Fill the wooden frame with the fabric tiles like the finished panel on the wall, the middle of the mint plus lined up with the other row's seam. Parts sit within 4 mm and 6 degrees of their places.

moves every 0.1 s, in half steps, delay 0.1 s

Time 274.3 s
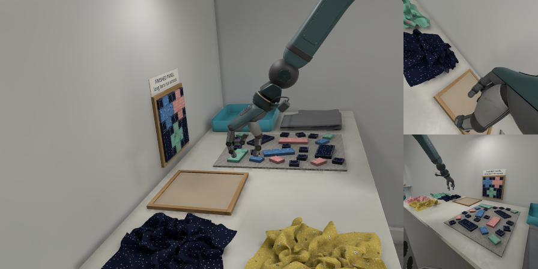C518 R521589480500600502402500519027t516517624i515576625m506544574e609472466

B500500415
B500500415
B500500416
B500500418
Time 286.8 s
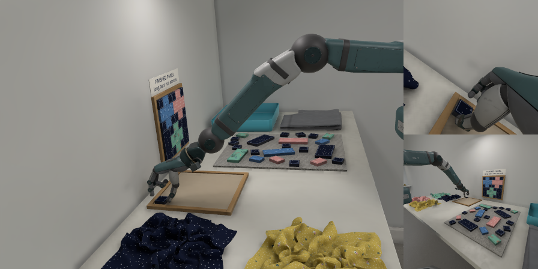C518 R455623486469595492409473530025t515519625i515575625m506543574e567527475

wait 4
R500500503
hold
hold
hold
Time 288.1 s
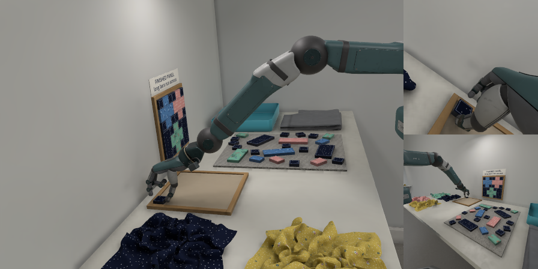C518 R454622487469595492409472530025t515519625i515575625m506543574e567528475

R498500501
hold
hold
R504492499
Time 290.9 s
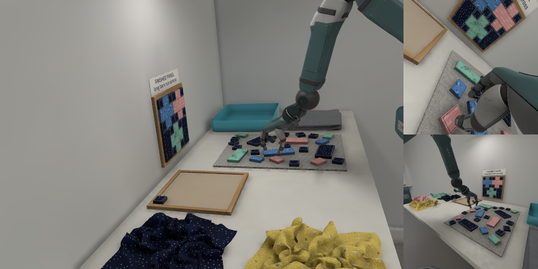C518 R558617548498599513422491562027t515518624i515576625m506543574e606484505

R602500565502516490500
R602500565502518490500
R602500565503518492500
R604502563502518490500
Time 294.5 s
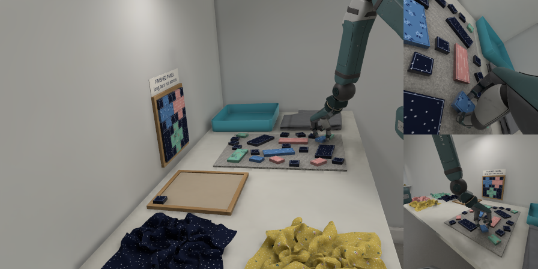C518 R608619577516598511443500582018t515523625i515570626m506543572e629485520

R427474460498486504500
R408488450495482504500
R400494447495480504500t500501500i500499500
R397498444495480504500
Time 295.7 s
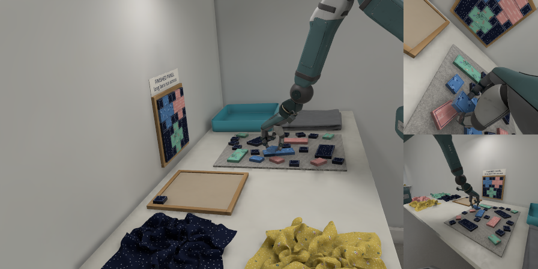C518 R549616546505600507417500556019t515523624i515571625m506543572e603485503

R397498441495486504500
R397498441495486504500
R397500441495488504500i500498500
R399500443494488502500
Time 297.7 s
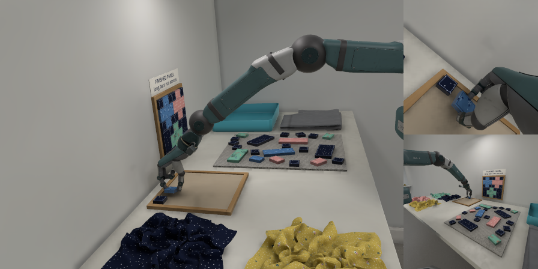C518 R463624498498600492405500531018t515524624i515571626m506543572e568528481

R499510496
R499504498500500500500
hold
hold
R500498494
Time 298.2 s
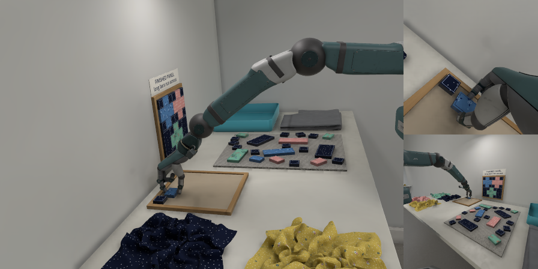C518 R463625498498600492405500531018t515523624i515571626m506543572e568529480

R498496489498500501500
R498496486
R497498487
R498500491
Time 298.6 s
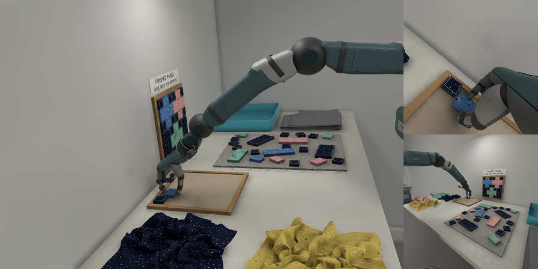C518 R462624495497600492405500531018t515523624i515571626m506543572e568528479

R499504496
Rt500501500i500499500
Rt500499500i500501500
Rt500497500i500503500
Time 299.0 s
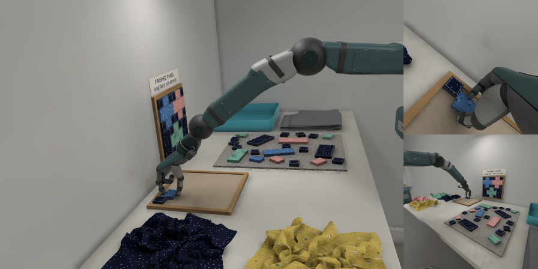C518 R462625495497600491405500531018t515523625i515571626m506543572e567529479

Rt500495500i500505500
hold
Ri500502500m500500501
Rm500500502
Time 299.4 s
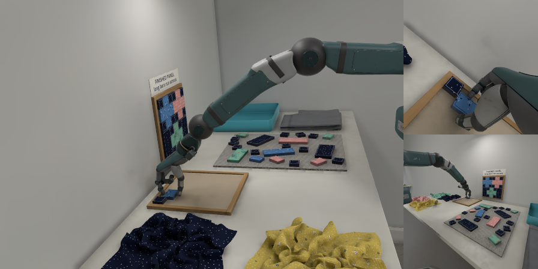C518 R462625495497600491405500531026t515519625i515576626m506543572e567529479

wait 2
R500498500m500500501
R500498500501500507500
R503496500503500516500
R506494500504500523500
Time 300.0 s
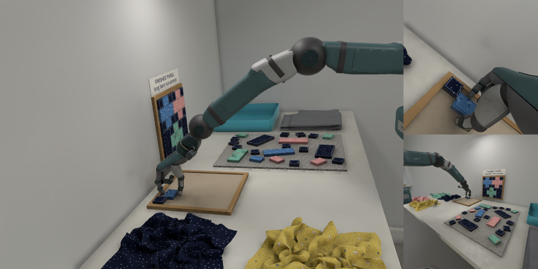C518 R462624495494599492405497531026t515518625i515576626m506543574e568527479

R507490499505500527500
R507492499507500529500
R506494498505500527500
R498496501503500516500
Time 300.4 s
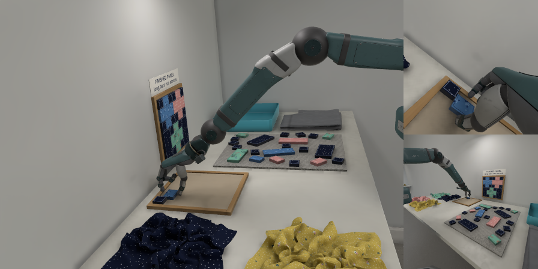C518 R463623495475597496407477530026t515518625i515576626m506543574e569521479

R490498504
R486502505
R486500505
R486500505
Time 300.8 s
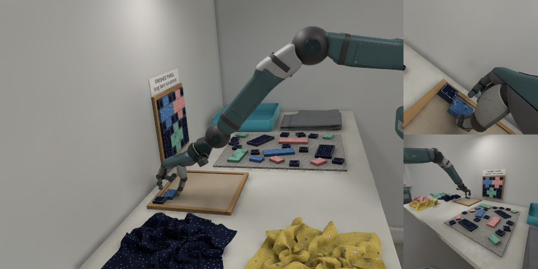C518 R460622495471596497409473530026t515518625i515576626m506543574e569523479

R486500505
R488502505
R490498504
hold
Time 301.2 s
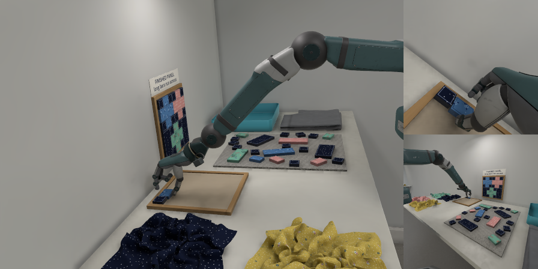C518 R458622496471596497409473530026t515518625i515576626m506543574e568526479

hold
R500502500
hold
R500498500
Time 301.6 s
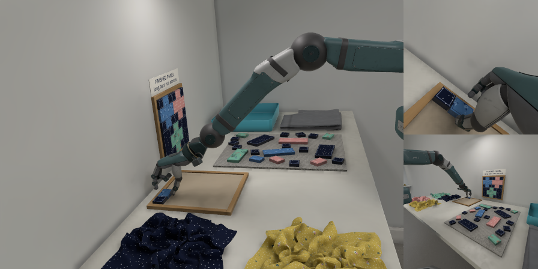C518 R457622496471596497409473530026t515518625i515576626m506543574e568526479

R504490499
R510482499
R521476503502500499500
R535474509503500497500t500499500i500501500
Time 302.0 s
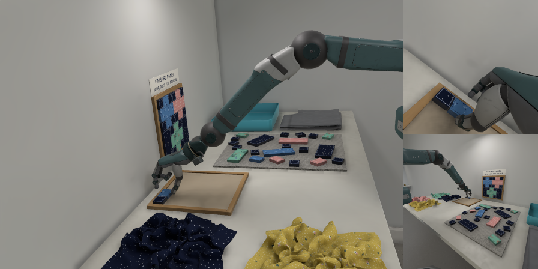C518 R459620496471596497409473530026t515518625i515576626m506543574e569522479

R560480519505500493500
R582488526508500491500
R597494532509500489500
R604500534509500489500
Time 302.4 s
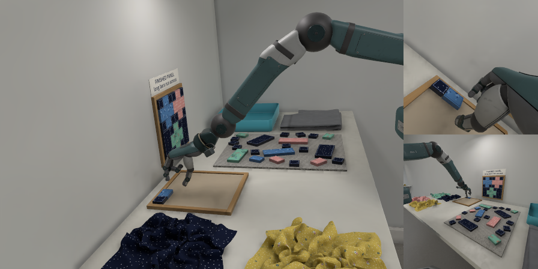C518 R472616501475597501407476529027t515518625i515576626m506543574e575509481

R608500535509500486500
R607500534509500486500
R608500535511500488500
R608502535511500488500
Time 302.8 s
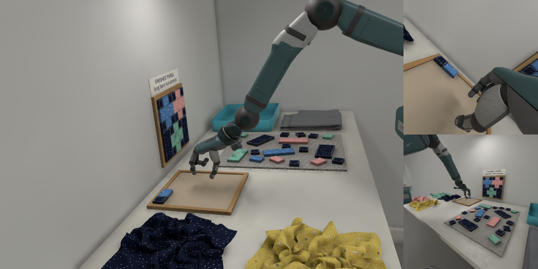C518 R494616508482598507406481527027t515518625i515576626m506543574e582497485

R607500537511500488500
R607500537509500486500
R608500538509500486500
R608502538511502488500
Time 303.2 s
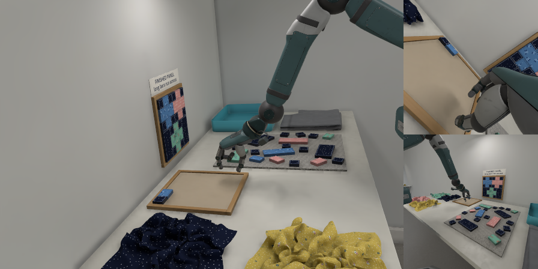C518 R517616515490598514404487526027t515518625i515576626m506543574e590489488

R608502538509502489500
R607502537511502488500
R608500538511502488500
R608502538511504488500
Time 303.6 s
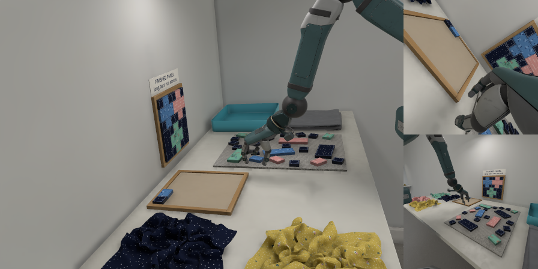C518 R539617522498598522404492526027t515518625i515576626m506543574e598484493

R604506536508504488500
R597508534508504488500
R585508529508504491500
R568508526506504492500
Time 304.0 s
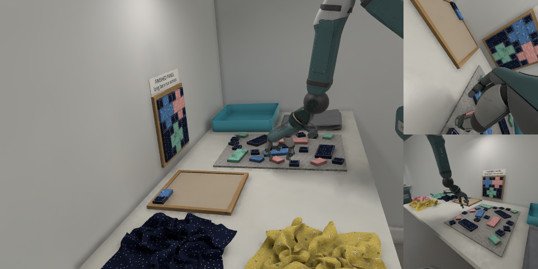C518 R560618529506596528404498528027t515518625i515576626m506543574e604481498

R548506519
R532504512502502496500
R517502507502502499500
hold
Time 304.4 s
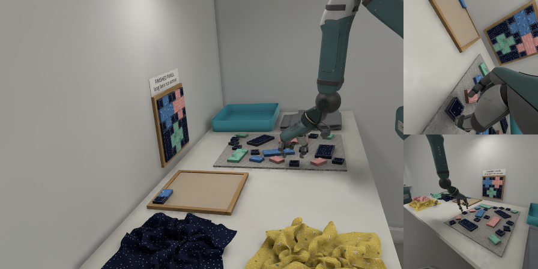C518 R569619532509595530405500530027t515518625i515576626m506543574e606481500

hold
hold
R500500500502498499500t500502500i500497500
R500502500504494499500m500500499
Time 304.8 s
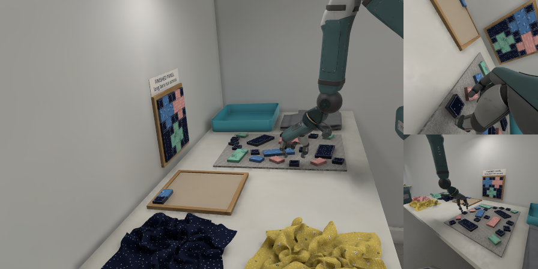C518 R570619532510595530405500530027t515518625i515576626m506543574e606481500

R500508497507492499500t500503500
R502514496509490498500t500501500i500500499m500500501
R500520497506492498500i500501500m500500501
R500526497t500499500i500501500
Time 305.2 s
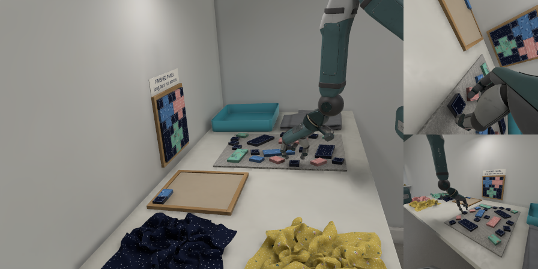C518 R570621532509593536403500524024t515520625i515574625m506543574e604484501

R499522498502498499500
R500516500
hold
hold
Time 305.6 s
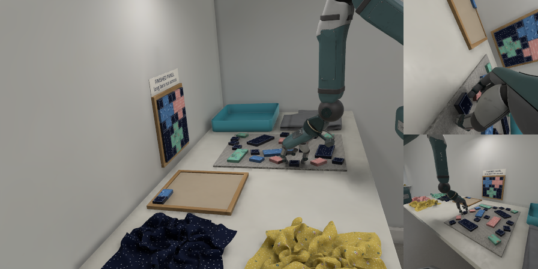C518 R570625532509593536403501523025t515519625i515575625m506543574e601487503

hold
Rt500506500i500495500
hold
Ri500495500
Rt500505500i500495500
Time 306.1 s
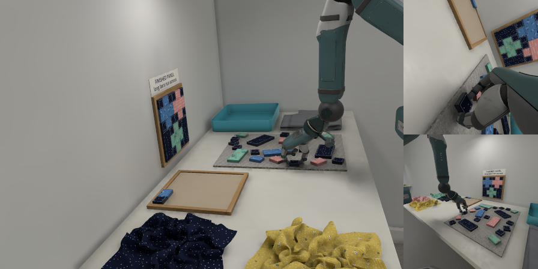C518 R570625532509593536403500523018t515524625i515571626m506543574e601487503

Rt500501500i500498500m500500499
hold
R500494500t500501499m500500498
R500484500
R492472497498500501500
R479460494498498501500
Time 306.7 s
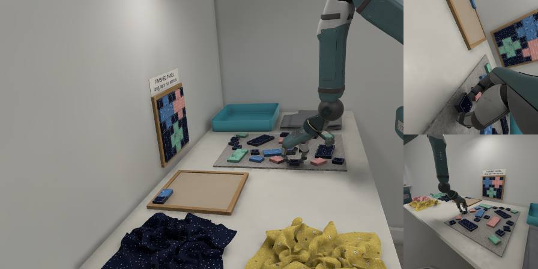C518 R569623532509593536403500523018t515523624i515571626m507543572e603484501

R454460490496496501500
R425472484491494502500
R402486480489494502500
R391496476489494502500
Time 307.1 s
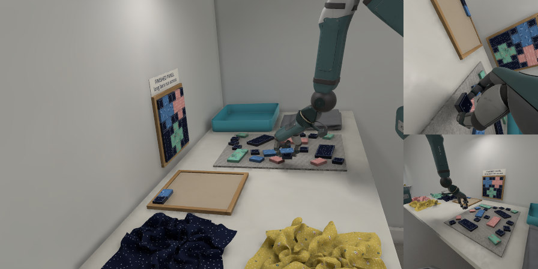C518 R558616529507594532402500520018t515523624i515571626m507543572e603481495

R388498476489496502500
R387498474489496502500
R388498473489498502500
R388500473487500503500
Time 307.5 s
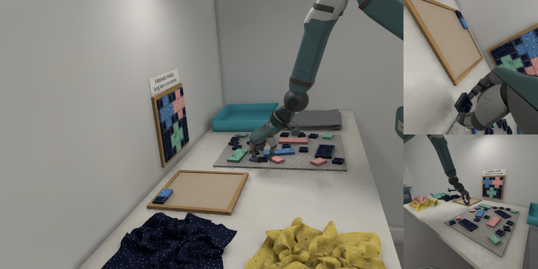C518 R535615525505597525401501517018t515523624i515571626m507543572e595485491

R388498473488502505500
R388498473488502505500
R388498473490502504500
R388500473489504502500
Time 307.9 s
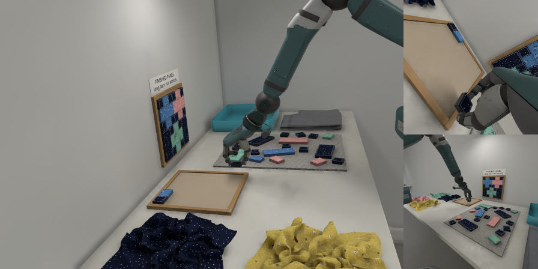C518 R512615519503599516402500518018t515523624i515571626m507543572e587493489

R390500475487506503500
R390500475488506505500
R390500475488506505500
R391500476490506504500
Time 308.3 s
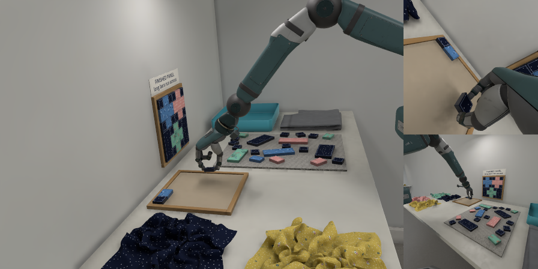C518 R489615514502600507402501522018t515523624i515571626m507543572e578505487

R398506478490506504500
R411516480491506505500
R437528486494506505500
R466538492
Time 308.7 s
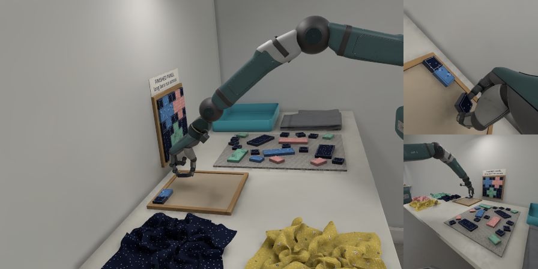C518 R469618509501600500403501526018t515523624i515571626m507543572e570522485

R489538496
R498528494498500501500
R498516494
R498508494
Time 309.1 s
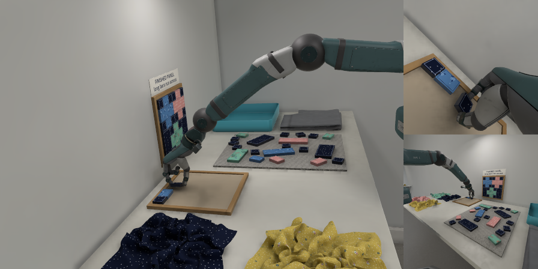C518 R466624508500600499404500527018t515523624i515571626m507543572e569528485

hold
hold
R500502500
hold
hold
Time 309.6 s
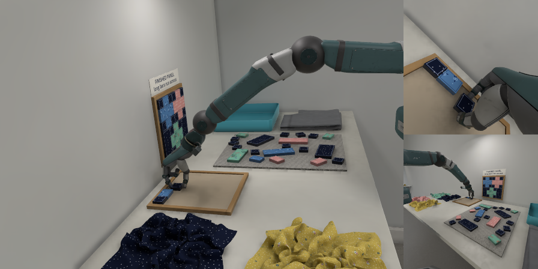C518 R466625508500600499404500527018t515523624i515570626m507543572e569528484

R499498496
R498496491497502500500
R497496487
R495498488
R496500493498500501500
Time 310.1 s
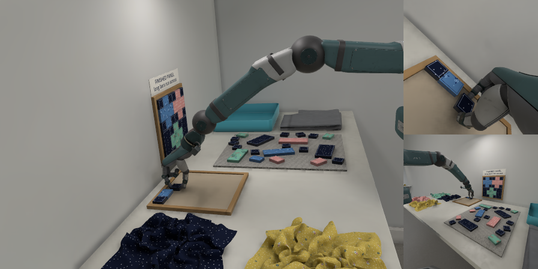C518 R466624506500600498404500528018t515523624i515570626m507543572e569528484

R499504496t500501500
Ri500499500
Rt500499500i500501500
Rt500497500i500504500
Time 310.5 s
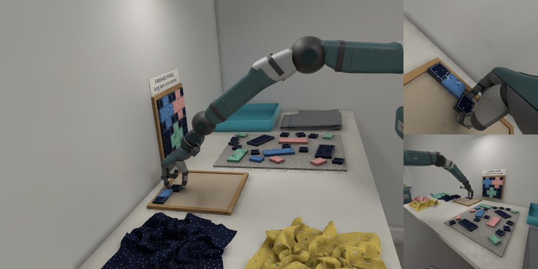C518 R465625505499600497404500528019t515523624i515571626m507543572e569528483

Rt500495500i500505500
Rt500497500
Rt500498500
Ri500502500
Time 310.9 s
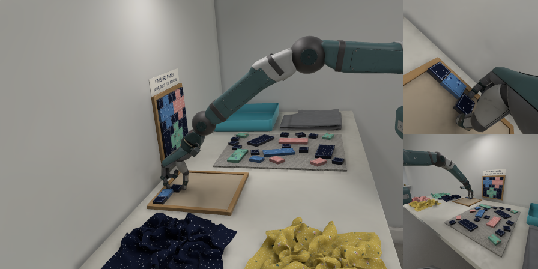C518 R465625505499600497404500528025t515519624i515576626m506543572e569528483

Ri500501500m500500501
hold
R500498500i500499500m500500502
R500496500501500507500
R502494499503500516500
R506492498506500524500
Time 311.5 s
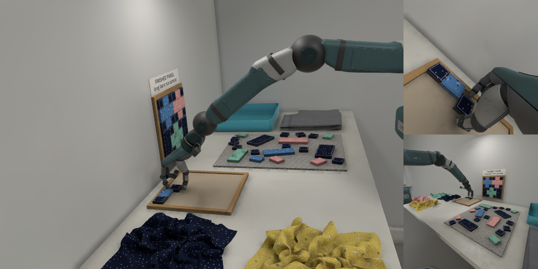C518 R465624505494600498404495528025t515519624i515576626m506543574e569526483

R507492496507500529500
R507492496508500527500
R503494497506500524500
R494496500503500516500
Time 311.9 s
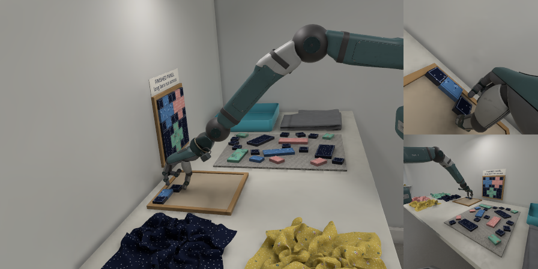C518 R466622505475597503407475527025t515519624i515576626m506543574e570520483

R489500502502500506500
R486500505
R488500505
R488498505
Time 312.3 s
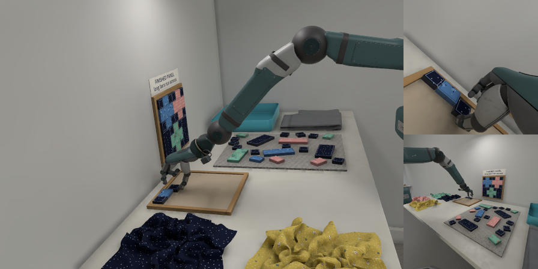C518 R463622505472596504408472527025t515519624i515576626m506543574e570522483

R487500503
R487500503
R490500504
R494498502
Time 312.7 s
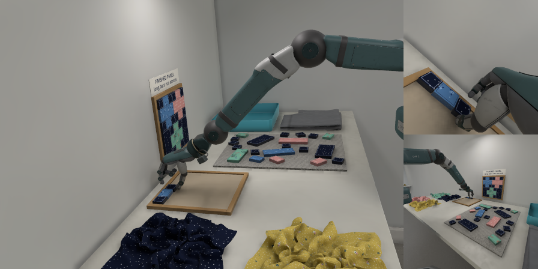C518 R461622506473596504408473527025t515519624i515576626m506543574e569525483

hold
hold
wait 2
R504492499
R508482501
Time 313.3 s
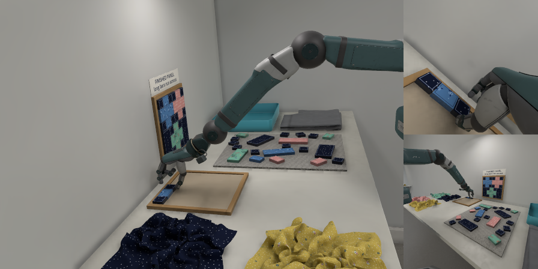C518 R460622506473596504408472527025t515519624i515576626m506543574e569524483

R512476511502502499500
R519476528500504497500t500498500i500501499
R531482550500508494500
R545488569502510493500i500501500
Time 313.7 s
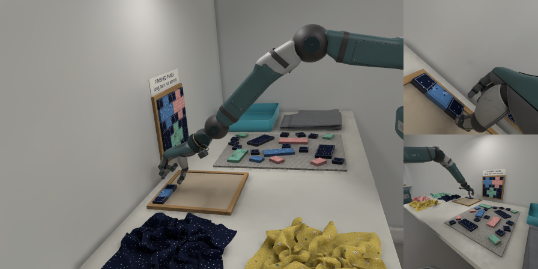C518 R464618510474596505408473529026t515518624i515576625m506543574e572518485

R554494586501512492500
R558498590501514492500
R559500594501514492500
R561500596501514492500
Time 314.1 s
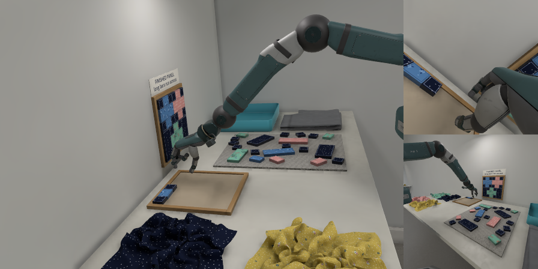C518 R475617527479598507409478537028t515517624i515577626m506543574e576514493

R561498596499514490500
R559500594499512490500
R561500596501512492500
R561500596501512492500
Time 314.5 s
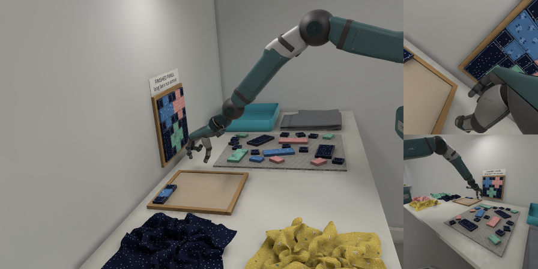C518 R487617546487599509412484545028t515517624i515577626m506543574e581512501

R561498596499514490500
R559500597499514490500
R559500597499512490500
R561500596499512490500
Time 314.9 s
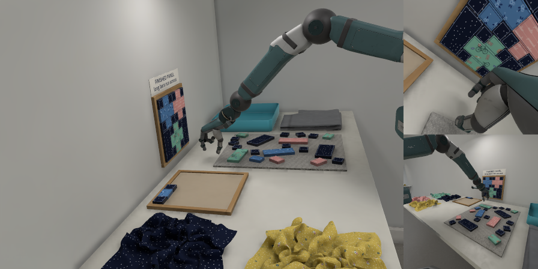C518 R500617566494599509416490553028t515517624i515577626m506543574e586512510

R562500595499512493500
R562502595499512493500
R558504593499512493500
R554506586499510493500
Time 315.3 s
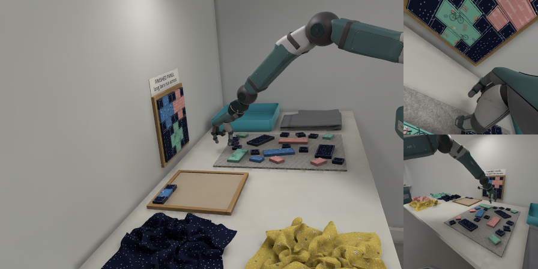C518 R512617585500600508421495561028t515517624i515577626m506543574e591516518

R547508571499508493500
R537506558500506494500
R526504541499504496500
R517504528
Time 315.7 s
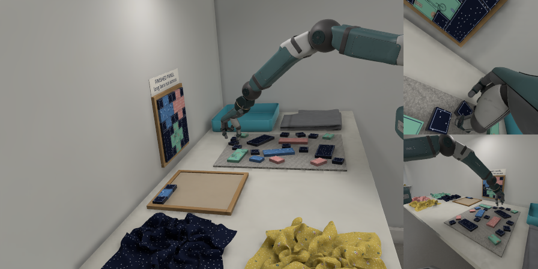C518 R521618599505600507424499565028t515517624i515577626m506543574e594521524

R509502513
hold
R501498502
R501500502500500500500
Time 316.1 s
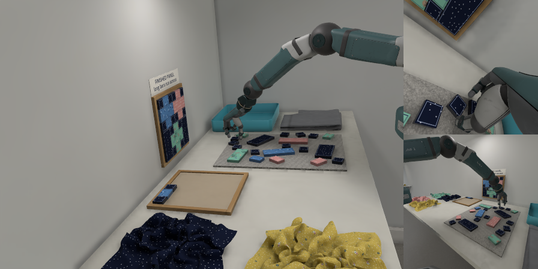C518 R523619601506600507424500565028t515517624i515577626m506543574e595522524

hold
R500500500498504501500
R497502500495508504500
R496504498494512505500
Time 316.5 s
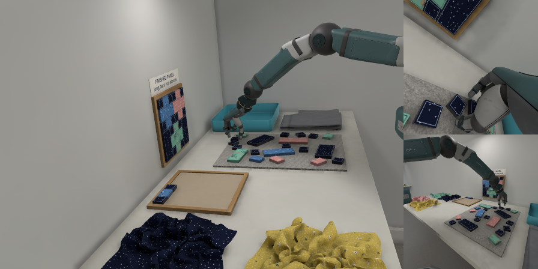C518 R522619601505600505426500567028t515517624i515577626m506543574e595523524

R494510500494514508500
R496518498494514508500
R497524500494510505500
R498522501
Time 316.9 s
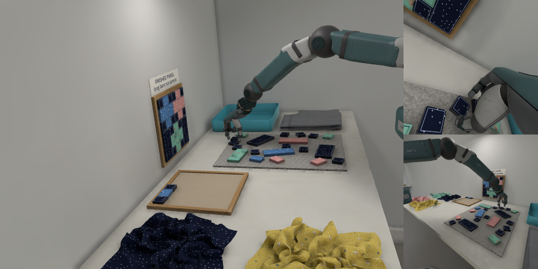C518 R521622601501600500432500574028t515517624i515577626m506543574e594525525

R500518500
hold
hold
R500500500
